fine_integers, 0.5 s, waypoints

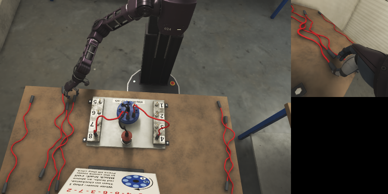R 405 -562 867, 27 4 -96, 39 -92 7, 33, tips 12 16 105, 20 63 105, 5 62 105, -8 34 55, -18 33 50. Base. Camera 981 -218 2069, -44 7 -90, -1 100 8
40536,-56157,86734,30317,6379,4280,3349,1245,1615,10472,1971,6250,10530,514,6199,10546,-827,3397,5543,-1799,3298,4983,0,0,0

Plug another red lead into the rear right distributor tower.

40627,-55937,83306,30427,5545,4216,3388,1260,1622,10473,1920,6308,10556,508,6280,10569,-830,3409,5481,-1781,3299,4993,-7,22,-5
